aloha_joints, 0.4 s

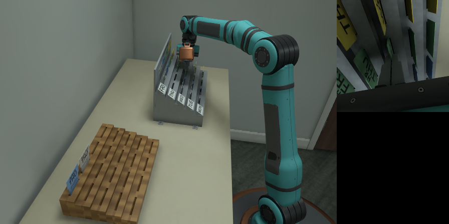R joints 57 18 84 4 84 -145, 480 -623 138, 1 13 -99, -100 6 0, 0. Base. Camera 473 739 812, 5 -82 -58, -99 -9 4
[1.002, 0.311, 1.467, 0.078, 1.467, -2.523, 0.00, 0.000, 0.000, 0.000]

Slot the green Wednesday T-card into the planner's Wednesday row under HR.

[1.002, 0.311, 1.468, 0.078, 1.468, -2.523, 0.07, 0.000, 0.000, 0.000]
